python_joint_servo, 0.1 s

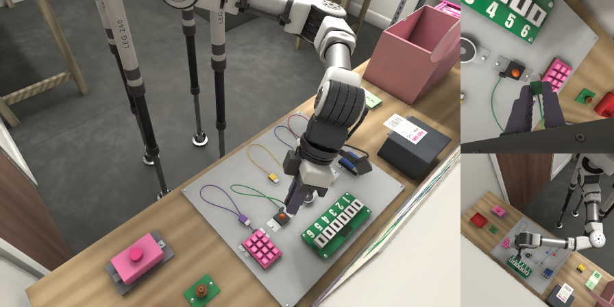R joints -57 78 82 101 93 79 -101, 787 -11 93, 17 -33 -93, 83 -46 32, 14. Torso joints 636. Base. Camera 982 -265 632, -53 30 -79, 47 88 2
arm.servo_j([-0.993, 1.366, 1.426, 1.763, 1.616, 1.387, -1.763])
arm.gripper.move(0.014)
torso.move(0.636)
base.move(0.000, 0.000, 0.000)

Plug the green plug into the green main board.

arm.servo_j([-0.982, 1.330, 1.388, 1.652, 1.533, 1.387, -1.781])
arm.gripper.move(0.000)
